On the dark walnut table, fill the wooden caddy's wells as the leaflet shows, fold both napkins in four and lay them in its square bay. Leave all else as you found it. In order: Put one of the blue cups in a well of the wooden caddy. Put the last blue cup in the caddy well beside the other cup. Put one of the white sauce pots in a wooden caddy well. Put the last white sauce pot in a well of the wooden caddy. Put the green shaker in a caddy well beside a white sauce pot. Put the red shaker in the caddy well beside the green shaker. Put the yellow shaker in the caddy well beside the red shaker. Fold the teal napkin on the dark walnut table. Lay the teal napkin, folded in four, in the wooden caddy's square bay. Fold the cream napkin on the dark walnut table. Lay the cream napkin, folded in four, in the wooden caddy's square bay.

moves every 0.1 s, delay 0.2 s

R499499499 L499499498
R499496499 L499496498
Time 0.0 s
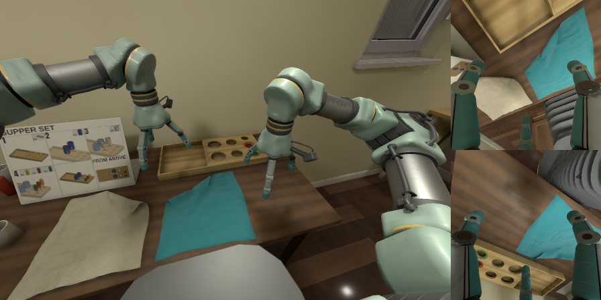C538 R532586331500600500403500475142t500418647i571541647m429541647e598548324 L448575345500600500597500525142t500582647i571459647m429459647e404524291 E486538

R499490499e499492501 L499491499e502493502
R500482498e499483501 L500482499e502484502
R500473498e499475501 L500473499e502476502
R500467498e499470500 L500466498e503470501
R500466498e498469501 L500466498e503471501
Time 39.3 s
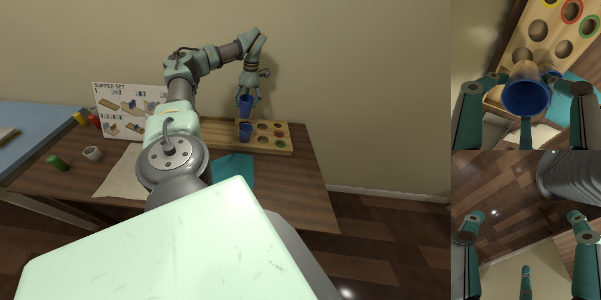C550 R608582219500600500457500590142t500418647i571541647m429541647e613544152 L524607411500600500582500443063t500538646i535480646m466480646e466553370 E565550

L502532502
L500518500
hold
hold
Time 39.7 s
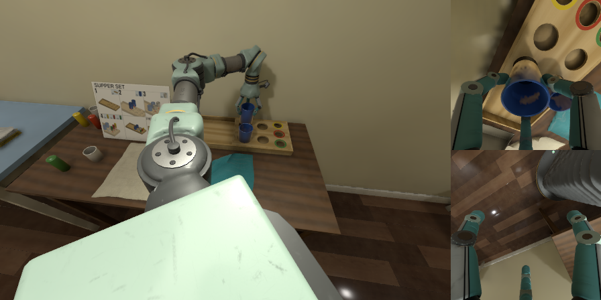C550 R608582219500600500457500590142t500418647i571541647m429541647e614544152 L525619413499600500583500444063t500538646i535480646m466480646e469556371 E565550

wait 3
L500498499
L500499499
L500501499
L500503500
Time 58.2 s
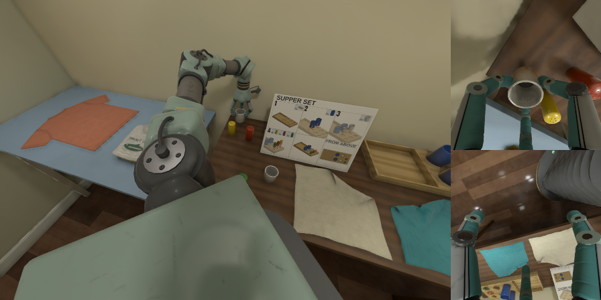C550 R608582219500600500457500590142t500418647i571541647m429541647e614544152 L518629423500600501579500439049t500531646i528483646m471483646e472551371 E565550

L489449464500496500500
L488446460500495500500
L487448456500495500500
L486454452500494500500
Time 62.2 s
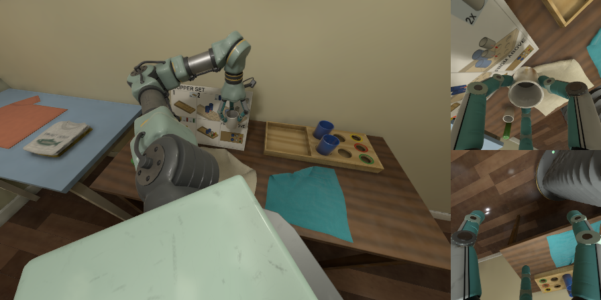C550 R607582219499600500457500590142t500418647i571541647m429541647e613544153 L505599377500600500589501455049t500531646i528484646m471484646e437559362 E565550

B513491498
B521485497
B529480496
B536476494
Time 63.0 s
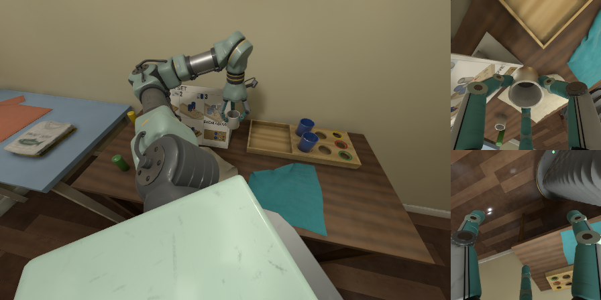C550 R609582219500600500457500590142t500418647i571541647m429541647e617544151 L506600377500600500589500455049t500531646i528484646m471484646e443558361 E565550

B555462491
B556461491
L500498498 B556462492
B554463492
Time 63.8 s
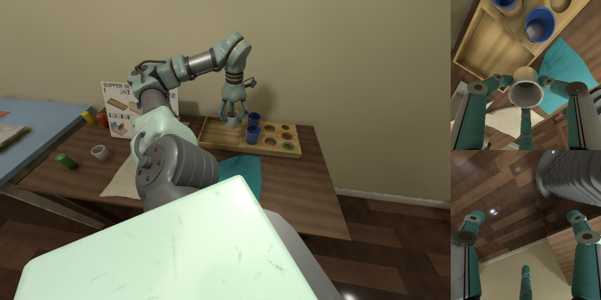C550 R608582219500600500457500590142t500418647i571541647m429541647e616544152 L505600377500600500589500455049t500531646i528484646m471484646e442558361 E565550

B533477495
B527481496
B519487497
B512493498
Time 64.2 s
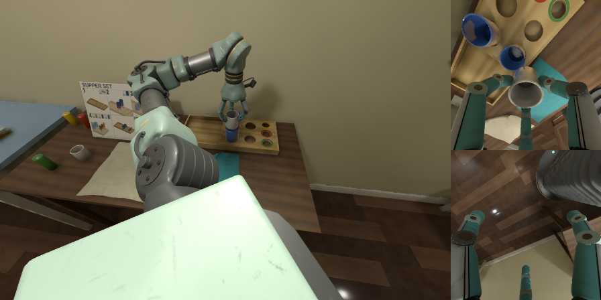C550 R607582219499600500457500590142t500418647i571541647m429541647e614544152 L505600377500600500589500455049t500531646i528484646m471484646e439558361 E565550

hold
hold
hold
hold
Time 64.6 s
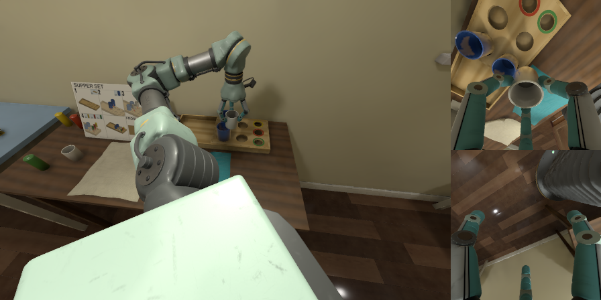C550 R607582219499600500457500590142t500418647i571541647m429541647e613544152 L505599377500600500589500455049t500531646i528484646m471484646e438559361 E565550

hold
hold
hold
hold
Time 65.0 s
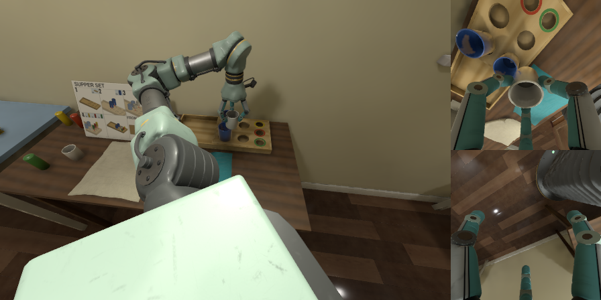C550 R608582219500600500457500590142t500418647i571541647m429541647e614544152 L506600377500600500589500455049t500531646i528484646m471484646e440558362 E565550

hold
L502498505
L508498514500499500500
L517499529500498500500
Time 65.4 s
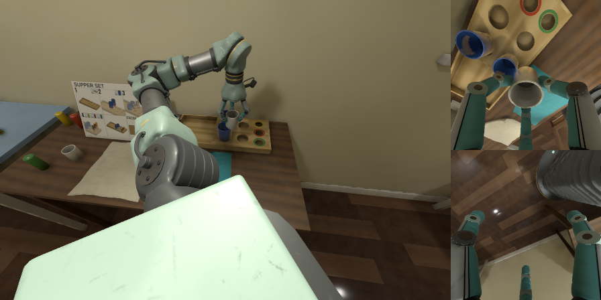C550 R608582219500600500457500590142t500418647i571541647m429541647e614544152 L505600377500600500589500455049t500531646i528484646m471484646e439558362 E565550

L523502542500497500500
L526509549500496500500
L526519550501496500500
L524531546501496499500i476515489m525518487
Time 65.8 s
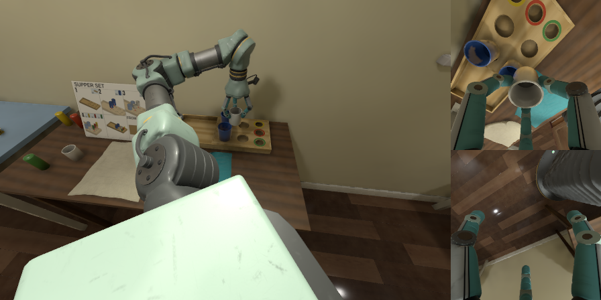C550 R608582219500600500457500590142t500418647i571541647m429541647e614544153 L511600388500600499590500457049t500531646i528484646m471484646e447553365 E565550

R499499498 L522542542501497499500
L519549537501497499500
L517551533
L513542526501498499500
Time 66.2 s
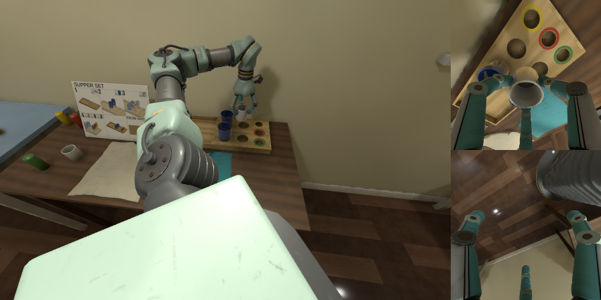C550 R608582219500600500457500590142t500418647i571541647m429541647e614544152 L519611403500600499592500461049t500531646i528484646m471484646e459549369 E565550

L509531518
L505517509
hold
hold
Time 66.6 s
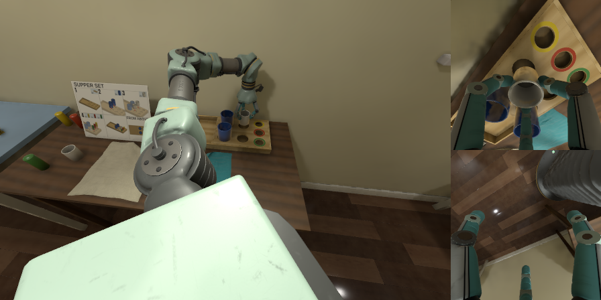C550 R608582219500600500457500590142t500418647i571541647m429541647e613544152 L523625412500600499593500463049t500531646i528484646m471484646e468551370 E565550

hold
hold
hold
hold
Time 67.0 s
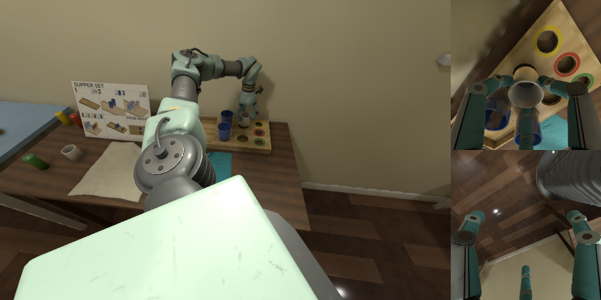C550 R608582219500600500457500590142t500418647i571541647m429541647e614544152 L523626413501600500593500463049t500531646i528484646m471484646e468551371 E565550

L499498499
L499500500
L499502500i477517489
L499504500
L499504500
L499505499
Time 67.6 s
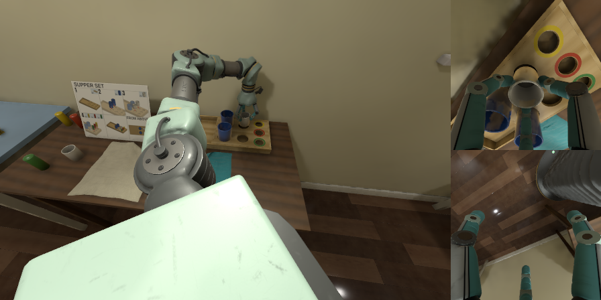C550 R608582219500600500457500590142t500418647i571541647m429541647e614544152 L523628413501600500593499463049t500531646i528484646m471484646e469552371 E565550

L500505499
L500505499
L500505499e508499500
L499505498
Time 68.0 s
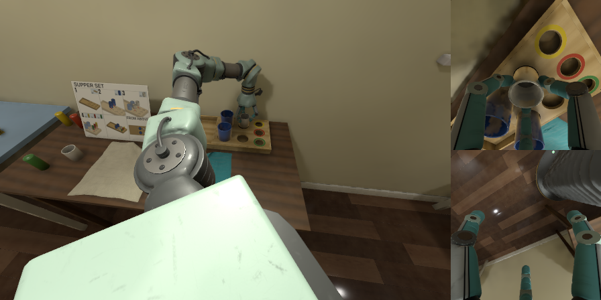C550 R608582219500600500457500590142t500418647i571541647m429541647e614544152 L523630413500600500593500463049t500531646i528484646m471484646e469552371 E565550

L499505498
L499505498
L500505498
L500505499
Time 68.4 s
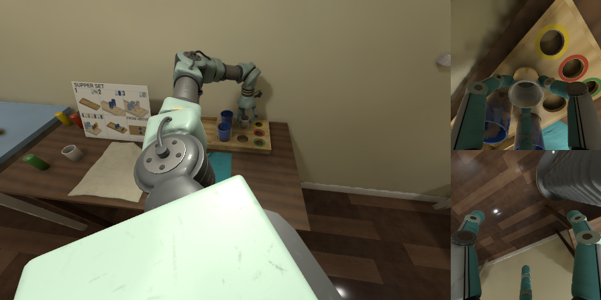C550 R608582219500600500457500590142t500418647i571541647m429541647e614544152 L523633413500600500593500463049t500531646i528484646m471484646e470553371 E565550

L499505499
L499505499
L499505498
L500505498
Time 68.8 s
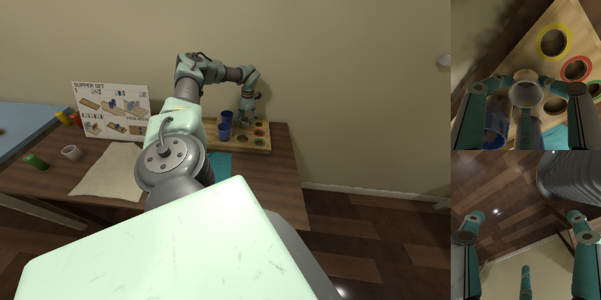C550 R608582219500600500457500590142t500418647i571541647m429541647e614544152 L523635413500600500593500463049t500531646i528484646m471484646e471553371 E565550

L500505498
L499504499
L499498499
hold
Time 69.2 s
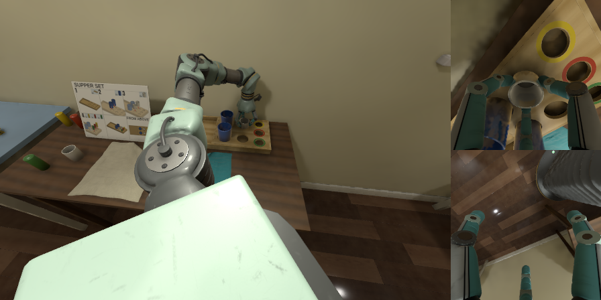C550 R608582219500600500457500590142t500418647i571541647m429541647e614544152 L523637413501600500593499463049t500531646i528484646m471484646e471554371 E565550

hold
hold
hold
hold
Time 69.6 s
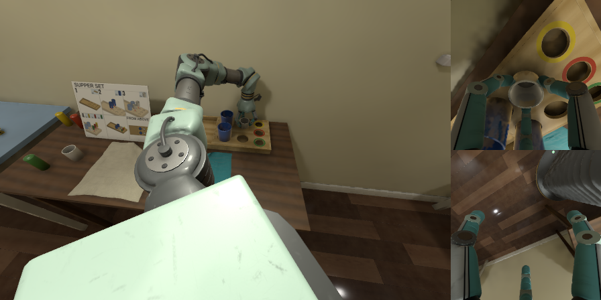C550 R608582219500600500457500590142t500418647i571541647m429541647e614544152 L523637413501600500593500463049t500532646i528484646m471484646e471554371 E565550

Lt499479492i478515490m525516488
Lt500490497i489507496m512508496
Lt500501500i500500501m500500501
Lt500501500i501499500m499499500
Lt500502500i502499500m498499500
Lt500503500i503498500m497499500
Lt500508500i507496500m494496500
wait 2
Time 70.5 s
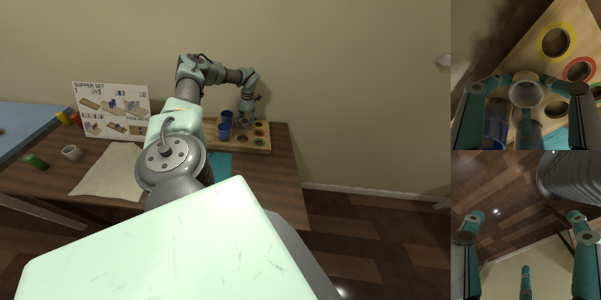C550 R608582219500600500457500590142t500418647i571541647m429541647e614544152 L523637413500600500593500463057t500536646i531482646m468482647e471554371 E565550

hold
hold
hold
L500490499
L499481498
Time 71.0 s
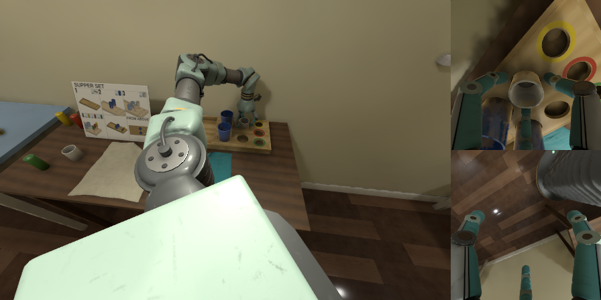C550 R608582219500600500457500590142t500418647i571541647m429541647e614544152 L523637413500600500593500463068t500542646i537479646m463479647e471554371 E565550

L498465497
L496453495t500504500i503498500m497498500
L489450490
L480455483
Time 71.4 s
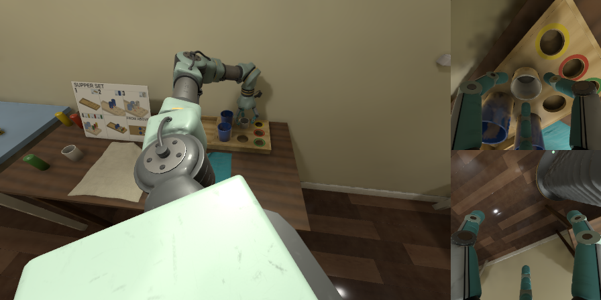C550 R608582219500600500457500590142t500418647i571541647m429541647e614544152 L523628413501600500593499463070t500543646i537479646m463479647e468551371 E565550

L468468473500500501500t500501500
L458480465
L450490459
L446495456
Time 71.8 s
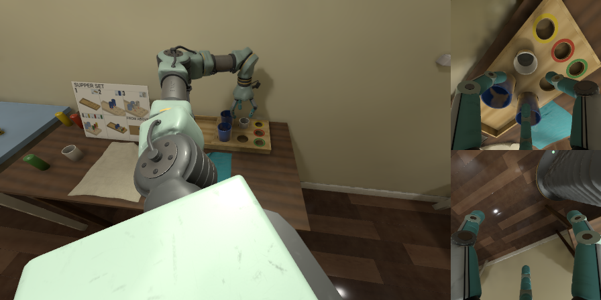C550 R608582219500600500457500590142t500418647i571541647m429541647e614544152 L514617406500600500593500463075t500546646i539478646m461477646e454551368 E565550

L445500454e443529473
L445504454
L446510455
L447514455e450524462
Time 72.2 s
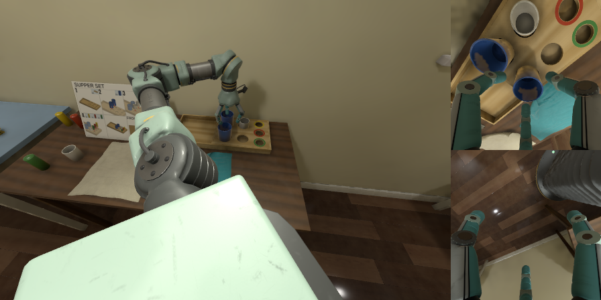C550 R608582219500600500457500590142t500418647i571541647m429541647e614544152 L497616391500600501593500463075t500546646i539478646m461477646e434561359 E565550

L449518457e452521459
L452519460e458519459
L461516468e467513465
L472512476e478509474
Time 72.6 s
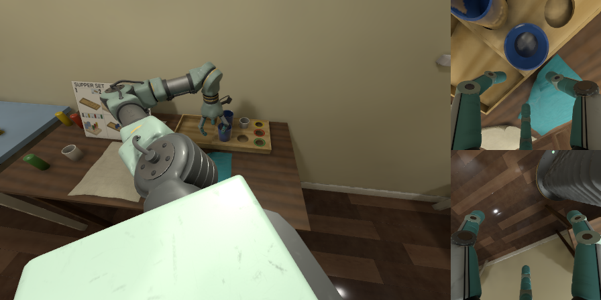C550 R608582219500600500457500590142t500418647i571541647m429541647e614544152 L480622377500600500593500463075t500546646i539478646m461477646e418568345 E565550

L484506486
hold
L498500497
hold
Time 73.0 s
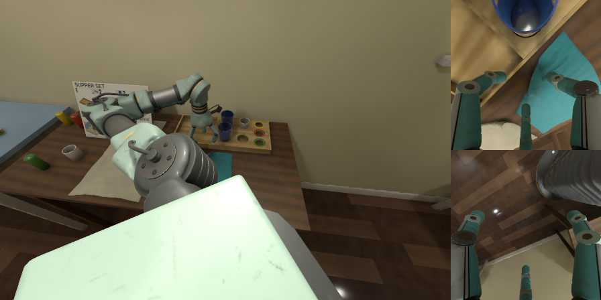C550 R608582219500600500457500590142t500418647i571541647m429541647e614544153 L474626371500600500593500463075t500546646i539478646m461477646e412571338 E565550

hold
hold
B497502502
B489507506
B478514512
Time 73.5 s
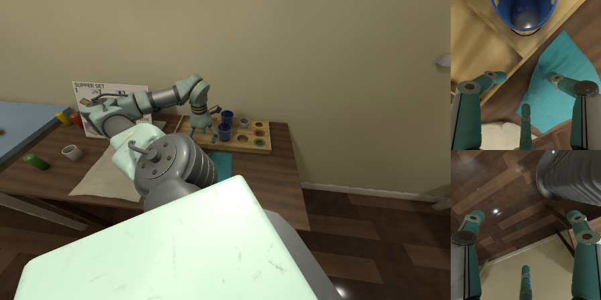C550 R608583219500600500457500590142t500418647i571541647m429541647e614544153 L473626371500600500593500463075t500546646i539478646m461477646e411571338 E565550

B467522518
B457528523
B451531527
B448532529
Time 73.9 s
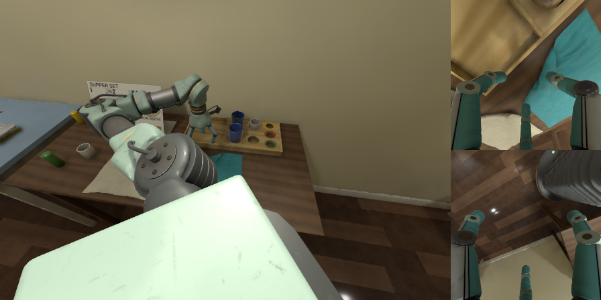C550 R607583219499600500457500590142t500418647i571541647m429541647e612544153 L472625371499600500593501463075t500546646i539478646m461477646e409571337 E565550

B449532528
B453530526
B459526523
B468521518
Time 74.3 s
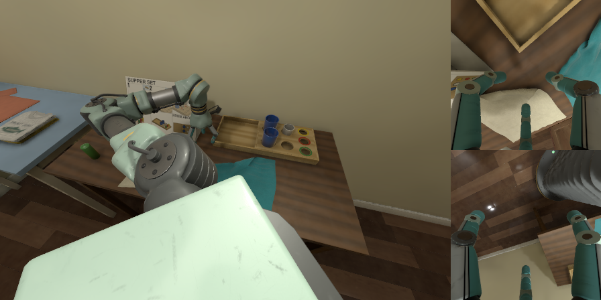C550 R609582219500600500457500590142t500418647i571541647m429541647e615544152 L474626371500600500593500463075t500546646i539478646m461477646e413571337 E565550

B478514512
B490507506
B494505504
B489511508
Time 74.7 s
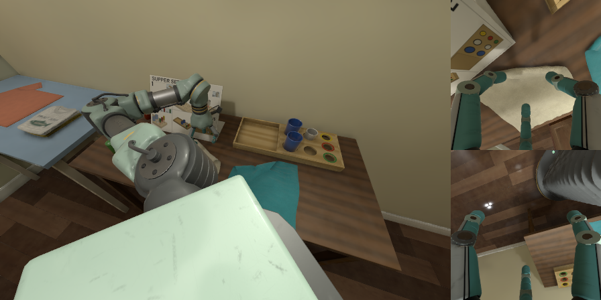C550 R609582219500600500457500590142t500418647i571541647m429541647e616545152 L475626371501600500593499463075t500546646i539478646m461477646e414571337 E565550

B478520514
B468529520
B461536525
B456541528
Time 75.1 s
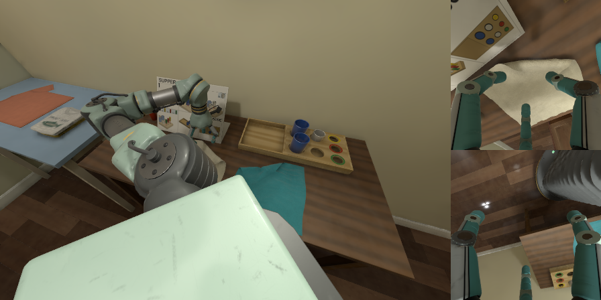C550 R607583219499600500457499590142t500418647i571541647m429541647e610544154 L471625371499600500593501463075t500546646i539478646m461477646e407571338 E565550

L499499500500500500500 B454542529
L504498499 B456540528
B460536526
B466531522
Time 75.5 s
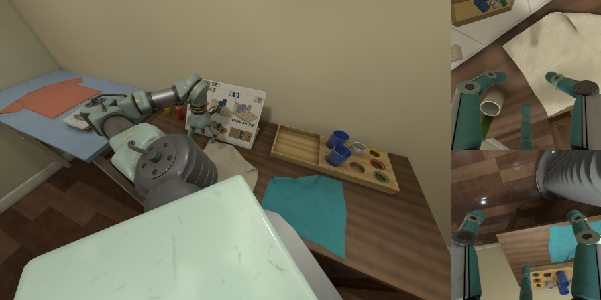C551 R608582219500600500457500590142t500418647i571541647m429541647e615544152 L474626371500600500593500463075t500546646i539478646m461477646e413571337 E565550

B474524517
B483516511
hold
hold
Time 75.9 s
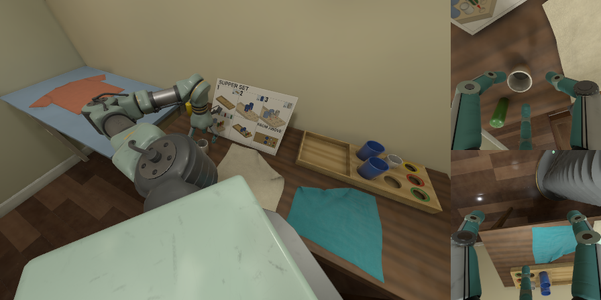C551 R609582219500600500457500590142t500418647i571541647m429541647e616545151 L475626371500600500593500463075t500546646i539478646m461477646e414571337 E565550

hold
hold
hold
hold
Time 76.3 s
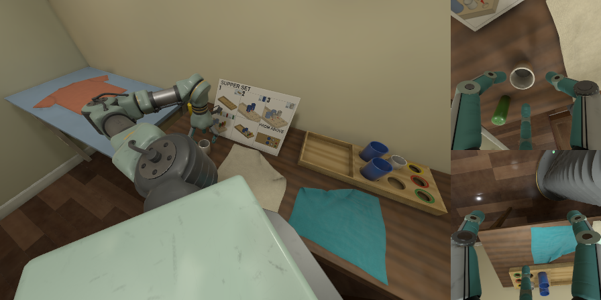C550 R608583219499600500457500590142t500418647i571541647m429541647e613545153 L473625371499600500593501463075t500546646i539478646m461477646e411571338 E565550

hold
hold
hold
hold
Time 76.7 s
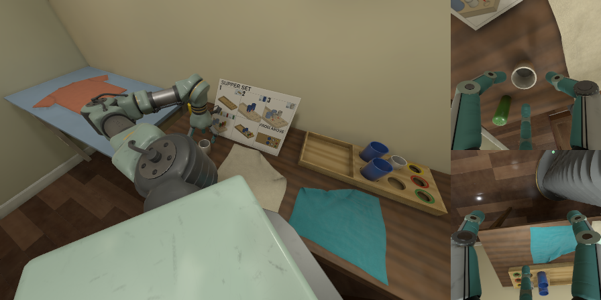C550 R608582219500600500457500590142t500418647i571541647m429541647e615544152 L474626371500600500593500463075t500546646i539478646m461477646e412571337 E565550

hold
hold
hold
L499502499
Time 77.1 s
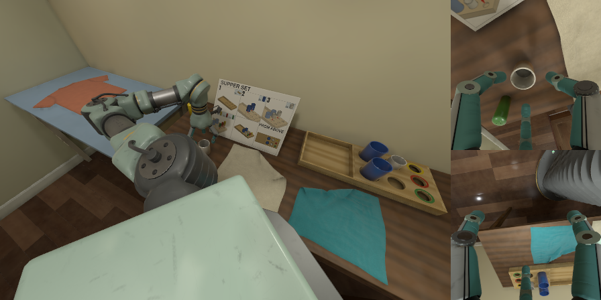C550 R608582219500600500457500590142t500418647i571541647m429541647e614544153 L473626371500600500593500463075t500546646i539478646m461477646e412571338 E565550

L499507499
L498516500
L497524500
L497527500500500499500e500512496
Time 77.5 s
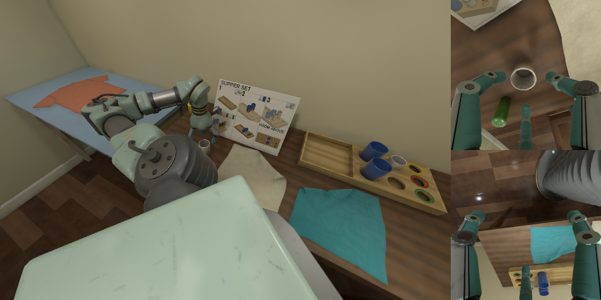C550 R608582219500600500457500590142t500418647i571541647m429541647e614544153 L473628371500600500593500463075t500546646i539478646m461477646e412571337 E565550

L498526500e501515496
L499520500
L499513499
hold
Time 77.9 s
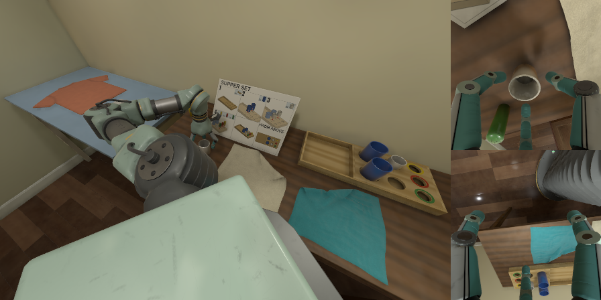C550 R608582219500600500457500590142t500418647i571541647m429541647e614544153 L473637372500600500593500463075t500546646i539478646m461477646e412575336 E565550

L499502498
hold
Lt500496500i496502500m504502500
Lt500495500
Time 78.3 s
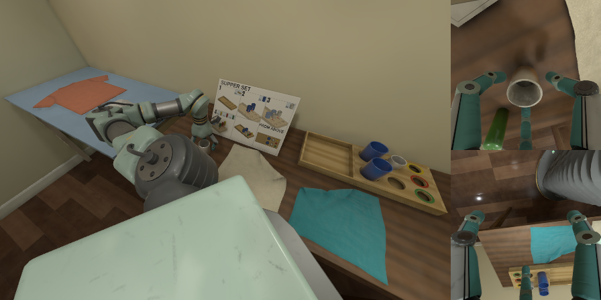C550 R608582219500600500457500590142t500418647i571541647m429541647e614544153 L473639372500600500593500463075t500546646i539478646m461477646e412576336 E565550

Lt500495500i496502500m504502500
Lt500495500i496502500m504503500
Lt500495500i496502500m504503500
Lt500495500i496502500m504503500
